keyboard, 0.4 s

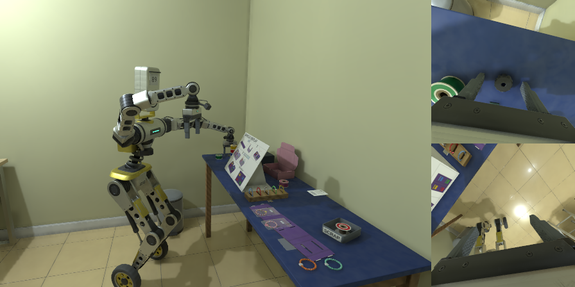R -106 226 1164, 0 100 0, -32 0 -95, 110. L 126 574 2036, 0 100 0, 97 0 23, 78. Base. Camera 589, 0 23 97, 100 -1 0

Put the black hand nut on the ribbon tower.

L> x57
